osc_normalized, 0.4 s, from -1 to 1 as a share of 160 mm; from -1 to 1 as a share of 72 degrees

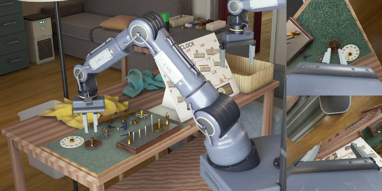R 443 -42 1048, 0 0 -100, 0 100 0, 110. L 413 548 879, 0 0 -100, 23 97 0, 22. Base. Camera -1151 777 1632, 89 -25 -37, -28 -96 -4

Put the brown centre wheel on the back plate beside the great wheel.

[0.000, 0.000, 0.000, 0.000, 0.000, 0.000, -1.00, -0.003, 0.002, -0.177, 0.002, 0.002, -0.007, 0.60, 0.000, 0.000, 0.000]
